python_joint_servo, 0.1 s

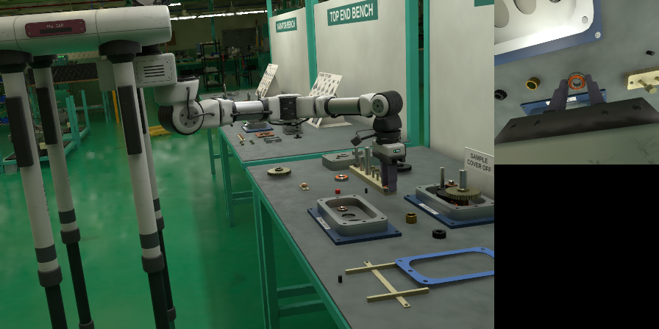R joints -24 85 85 87 96 94 117, 779 -189 890, 1 0 -100, 0 100 0, 34. Torso joints 636. Base. Camera 219 -1480 1309, 13 96 -23, 98 -15 -9
arm.servo_j([-0.423, 1.484, 1.489, 1.524, 1.667, 1.641, 2.049])
arm.gripper.move(0.034)
torso.move(0.636)
base.move(0.000, 0.000, 0.000)

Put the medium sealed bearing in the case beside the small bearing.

arm.servo_j([-0.441, 1.484, 1.485, 1.681, 1.651, 1.661, 1.911])
arm.gripper.move(0.000)
